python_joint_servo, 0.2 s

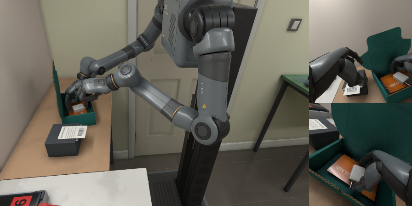R joints 13 41 -41 98 37 -44 28, 534 -148 40, -12 23 -97, 95 31 -5, 45, tips 17 4 124, 27 87 125, 6 43 71, -13 40 64. L joints -5 27 -53 122 -40 -58 87, 458 25 192, 42 -31 -85, -90 -22 -37, 26, tips 17 -17 123, 26 -75 125, 6 -44 75, -13 -40 67. Torso joints 831. Base. Camera 328 766 626, -18 -83 -53, -98 17 6
right.servo_j([0.221, 0.709, -0.719, 1.711, 0.648, -0.765, 0.490])
right.gripper.move(0.045)
right.move_thumb(0.017, 0.004, 0.124)
right.move_index(0.027, 0.087, 0.125)
right.move_middle(0.006, 0.043, 0.071)
right.move_ring(-0.013, 0.040, 0.064)
left.servo_j([-0.094, 0.476, -0.924, 2.126, -0.705, -1.015, 1.524])
left.gripper.move(0.026)
left.move_thumb(0.017, -0.017, 0.123)
left.move_index(0.026, -0.075, 0.125)
left.move_middle(0.006, -0.044, 0.075)
left.move_ring(-0.013, -0.040, 0.067)
torso.move(0.831)
base.move(0.000, 0.000, 0.000)

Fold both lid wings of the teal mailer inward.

right.move_thumb(0.018, 0.004, 0.123)
right.move_index(0.027, 0.088, 0.125)
right.move_middle(0.006, 0.044, 0.075)
right.move_ring(-0.013, 0.040, 0.066)
left.move_index(0.027, -0.075, 0.125)
left.move_middle(0.006, -0.043, 0.075)
